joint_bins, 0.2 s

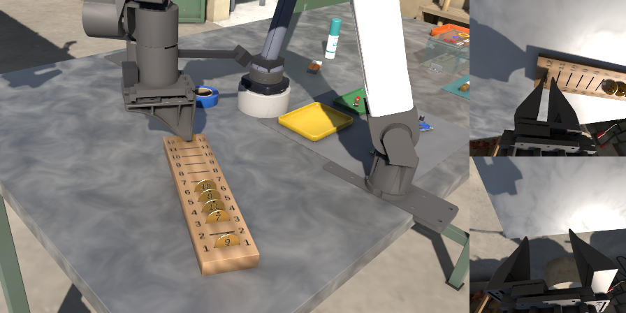R joints 1 29 69 86 89 -1, 399 -295 979, -7 1 -100, -3 100 1, 75. L joints 55 21 98 61 90 24, 228 30 901, 0 1 -100, 52 85 1, 14. Camera 666 494 1264, -65 -54 -53, -67 73 8

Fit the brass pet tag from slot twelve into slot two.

128 128 128 128 128 128 255 128 128 128 127 128 128 46
